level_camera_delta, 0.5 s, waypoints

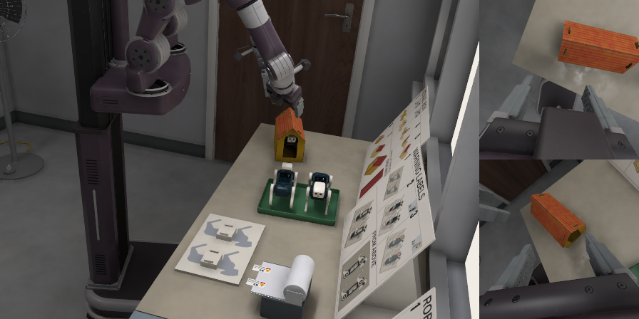R 178 613 1504, 21 76 61, 79 24 -57, 80. L 133 637 1713, 22 98 -1, -1 -1 -100, 80. Base. Camera 1636, 2 47 88, 100 -5 0

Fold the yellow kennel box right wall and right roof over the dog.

R501501500500500500500 L496492507501500501500 B500500500
